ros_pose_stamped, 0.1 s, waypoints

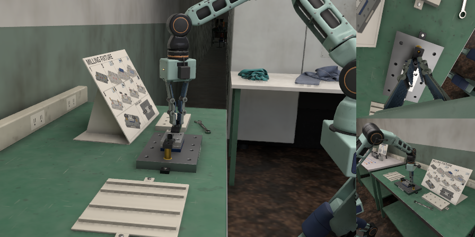R 548 -60 93, -1 0 -100, -83 -56 1, 13. Base. Camera 413 1092 387, 11 -96 -25, -99 -12 3
pose: {position: {x: 0.5483, y: -0.0596, z: 0.0933}, orientation: {x: 0.882, y: -0.471, z: -0.001, w: 0.003}}
gripper: {position: 0.0129}
base: {forward: 0.0000, left: 0.0000, turn_left: 0.000}

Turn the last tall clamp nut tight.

pose: {position: {x: 0.5488, y: -0.0597, z: 0.0926}, orientation: {x: 0.868, y: -0.497, z: -0.001, w: 0.003}}
gripper: {position: 0.0002}
base: {forward: 0.0001, left: -0.0002, turn_left: 0.000}
